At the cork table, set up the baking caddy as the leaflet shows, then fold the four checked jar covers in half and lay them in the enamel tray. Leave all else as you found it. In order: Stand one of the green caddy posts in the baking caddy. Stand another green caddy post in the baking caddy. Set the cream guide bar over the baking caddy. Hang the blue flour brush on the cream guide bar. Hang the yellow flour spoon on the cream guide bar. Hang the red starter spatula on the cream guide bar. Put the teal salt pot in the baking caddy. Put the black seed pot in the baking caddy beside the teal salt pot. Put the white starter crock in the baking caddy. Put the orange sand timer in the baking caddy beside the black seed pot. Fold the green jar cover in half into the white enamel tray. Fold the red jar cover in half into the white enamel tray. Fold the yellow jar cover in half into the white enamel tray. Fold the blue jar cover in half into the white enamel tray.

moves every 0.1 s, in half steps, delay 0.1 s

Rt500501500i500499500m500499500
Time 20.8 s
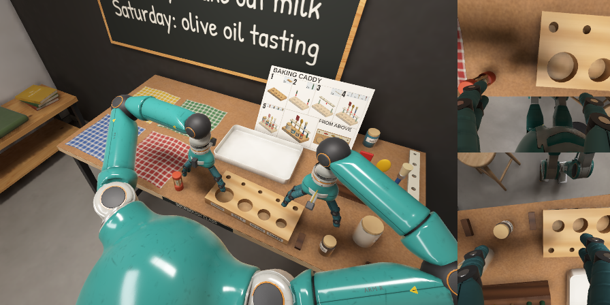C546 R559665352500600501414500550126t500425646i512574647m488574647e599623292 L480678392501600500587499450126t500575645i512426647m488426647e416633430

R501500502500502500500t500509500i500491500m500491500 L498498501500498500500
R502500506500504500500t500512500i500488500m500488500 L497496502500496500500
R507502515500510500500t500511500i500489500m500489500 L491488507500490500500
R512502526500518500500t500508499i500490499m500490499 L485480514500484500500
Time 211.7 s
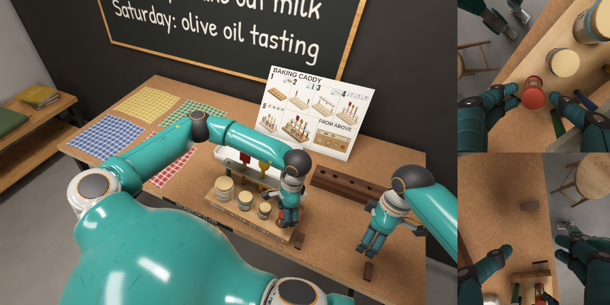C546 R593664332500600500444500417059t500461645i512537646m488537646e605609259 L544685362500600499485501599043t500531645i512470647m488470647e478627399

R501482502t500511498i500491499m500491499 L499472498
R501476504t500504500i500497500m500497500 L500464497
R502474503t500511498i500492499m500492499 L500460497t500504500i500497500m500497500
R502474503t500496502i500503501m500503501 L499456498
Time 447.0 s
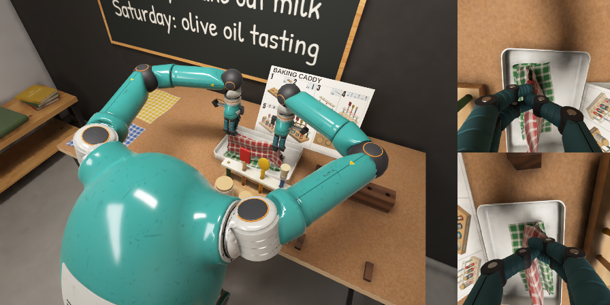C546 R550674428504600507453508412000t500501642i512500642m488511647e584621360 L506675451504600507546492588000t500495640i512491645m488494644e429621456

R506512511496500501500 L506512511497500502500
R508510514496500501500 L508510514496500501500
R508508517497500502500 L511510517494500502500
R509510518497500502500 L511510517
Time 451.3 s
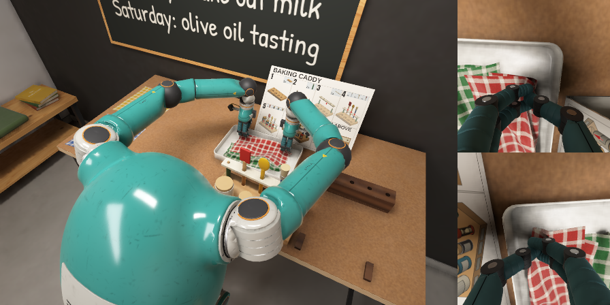C546 R563697452503600506453506412000t500501642i512500642m488511647e572633375 L520698475503600505547494588000t500495640i512491645m488494644e446633450

R500506503506500498500 L500508500505500496500
R501504502
L501502502
hold
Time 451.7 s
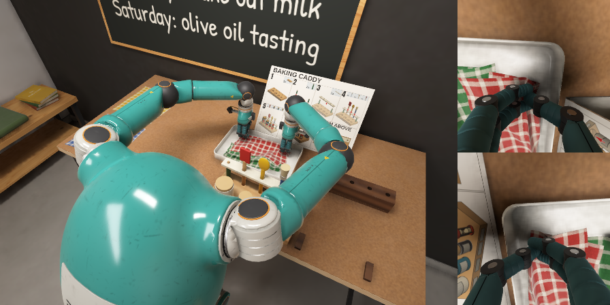C546 R563699452505600509453510412000t500501642i512500642m488511647e573634374 L520700475505600508546490588000t500495640i512491645m488494644e444634451

hold
hold
R500498500 L499498498
R499496498 L499496498
R499488496 L498488497
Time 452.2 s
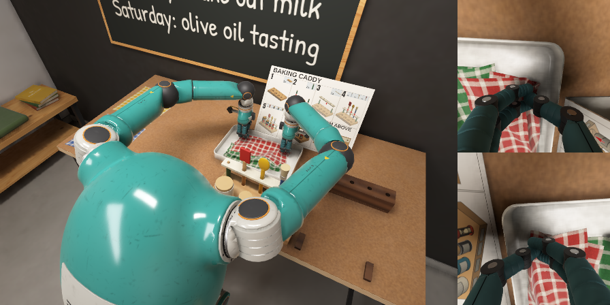C546 R563698452505600509453510412000t500501642i512500642m488511647e573634374 L520699475505600508546490588000t500495640i512491645m488494644e444633451

R497482492 L496482495
R495478491 L497476492
R495476491 L495476491
R495474491 L495476491
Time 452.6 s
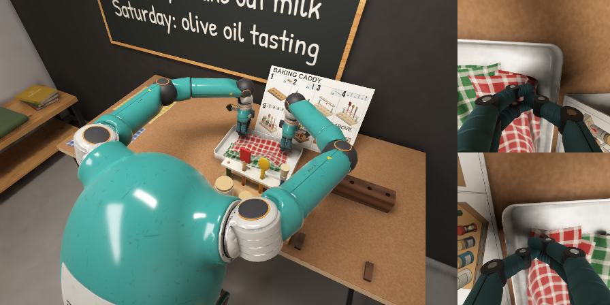C546 R562694450505599509453510412000t500501642i512500642m488511647e575631372 L519695473505600508546490588000t500495640i512491645m488494644e443631452

R493476491 L495476491
R493476488 L493474488
R492474486 L492474486
R491472485 L491474485
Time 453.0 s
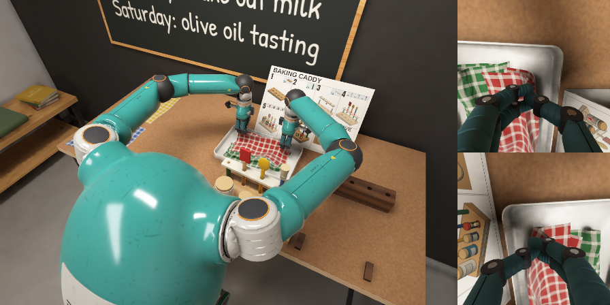C546 R561688448505599509453510412000t500501642i512500642m488511647e577629371 L517689471505600508546490588000t500495640i512491645m488494644e440628453

R491472485 L491472485
R491474485 L489472483
R489474483 L489474483
R491474482e509478488 L489476483
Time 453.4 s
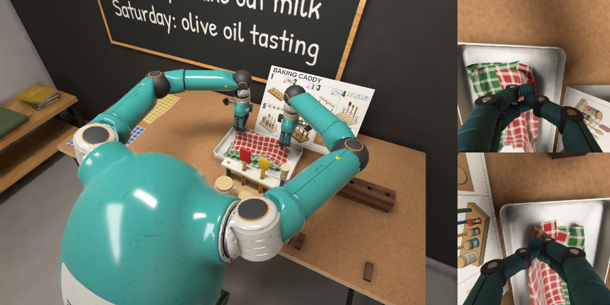C546 R558682444505599509453510412000t500501642i512500642m488511647e579626368 L515683467506599508546490588000t500495640i512491645m488494644e437625454

R491472482 L491474485
R491472485 L491472485
R491474485 L491472482
R489474483 L491474482
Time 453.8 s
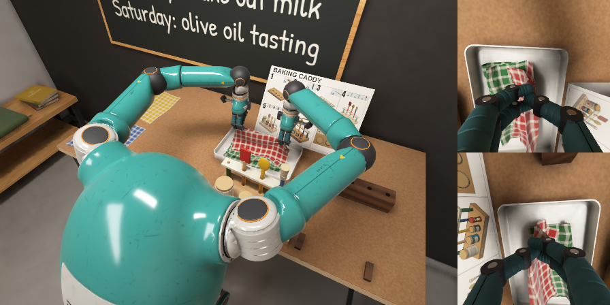C546 R556676440505599509453510412000t500501642i512500642m488511647e580622366 L513677463506599508546490588000t500495640i512491645m488494644e435622455

R491472485 L491474485
R491472485 L491474485
R489472483 L491474485
R491472482 L491472485501500502500
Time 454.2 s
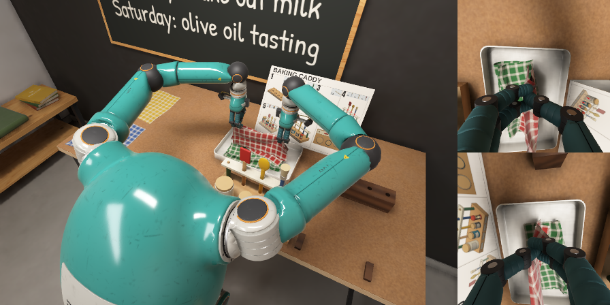C546 R554670437505599509453510412000t500501642i512500642m488511647e581619364 L511671460506600508546490588000t500495640i512491645m488494644e433619455

R491474485 L491472485
R491474485 L491474482
R491474485 L492476483
R492476486 L492478486
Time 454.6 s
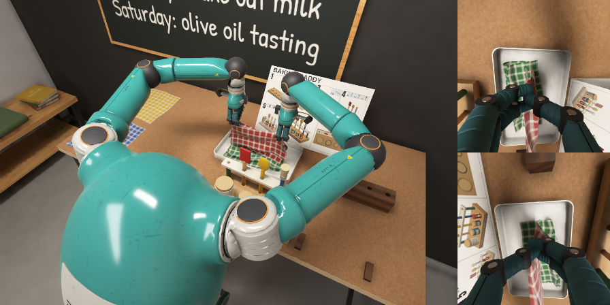C546 R552664433505599509453510412000t500501642i512500642m488511647e582616362 L509666456505599509547490588000t500495640i512491645m488494644e431615455

R492480486 L490480487
R492482486 L492482486
R492484486 L492484486
R493484488 L493486488e492484499
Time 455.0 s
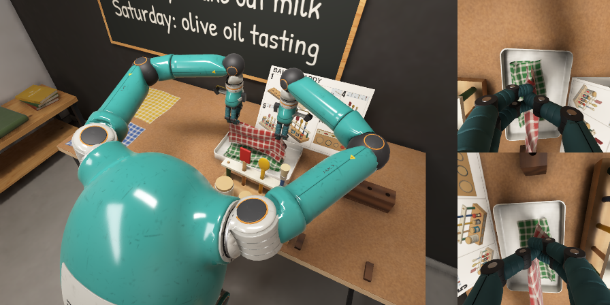C546 R550660430505599509453510412000t500501642i512500642m488511647e583614360 L507662453505599509547490588000t500495640i512491645m488494644e430613455

R494486489 L494488489
R497490492 L497490492
hold
L500498500
